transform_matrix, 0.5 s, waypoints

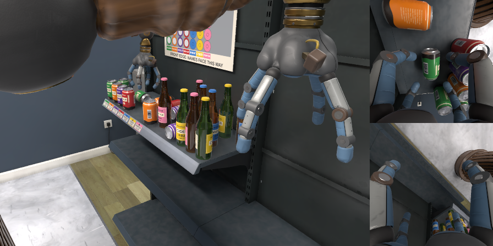R 504 -645 299, 0 0 -100, 0 100 0, 195, tips 0 -110 179, 109 0 179, 0 109 179, -109 0 179. L 759 456 112, -10 -1 -99, -71 -70 8, 107, tips 0 63 179, 63 0 179, 0 -63 179, -63 0 179. Base. Camera 81 -921 502, 53 76 -38, 82 -57 1
right matrix: -1.000 0.000 -0.002 0.504 0.000 1.000 0.001 -0.645 0.002 0.001 -1.000 0.299; gripper: 0.195; thumb: 0.000 -0.110 0.179; index: 0.109 0.000 0.179; middle: 0.000 0.109 0.179; ring: -0.109 0.000 0.179
left matrix: 0.693 -0.713 -0.103 0.759 -0.718 -0.696 -0.008 0.456 -0.067 0.080 -0.995 0.112; gripper: 0.107; thumb: 0.000 0.063 0.179; index: 0.063 0.000 0.179; middle: 0.000 -0.063 0.179; ring: -0.063 0.000 0.179
base: 0.000 0.000 0.000

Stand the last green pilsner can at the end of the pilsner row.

right matrix: -1.000 0.000 -0.001 0.503 0.000 1.000 0.001 -0.646 0.001 0.001 -1.000 0.299
left matrix: 0.695 -0.712 -0.101 0.759 -0.716 -0.698 0.001 0.465 -0.071 0.072 -0.995 0.101; gripper: 0.108; index: 0.064 0.000 0.178; middle: 0.000 -0.064 0.179; ring: -0.064 0.000 0.179
